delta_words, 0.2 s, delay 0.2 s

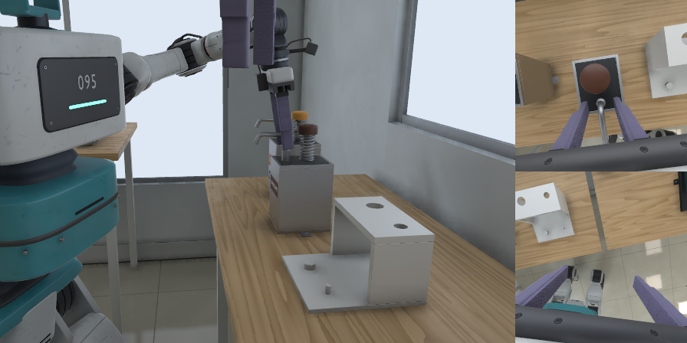R -6 2 506, 0 100 0, -20 0 -98, 128. L 65 194 1024, 16 99 3, 16 0 -99, 49. Base. Camera 1159, 0 25 97, 100 -2 0

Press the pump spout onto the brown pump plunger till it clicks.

R right 0 L left 12 up 44 near 1 B500500500
